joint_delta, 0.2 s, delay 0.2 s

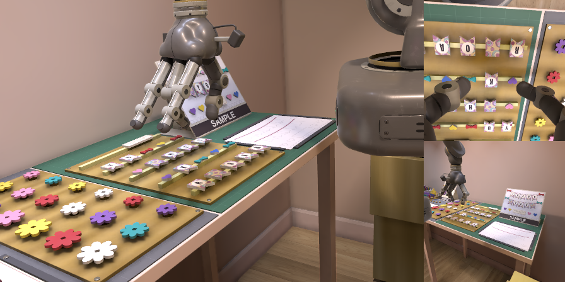R joints 14 8 4 136 -7 42 -95, 417 -54 123, 2 5 -100, 34 94 5, 61, tips 0 -44 172, 30 124 157, 0 40 172, -30 124 157. Torso joints 716. Camera 151 700 321, 29 -91 -30, -96 -28 -9

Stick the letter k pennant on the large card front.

R508609513435472455547473t500512486i500501500m500485488r500501500
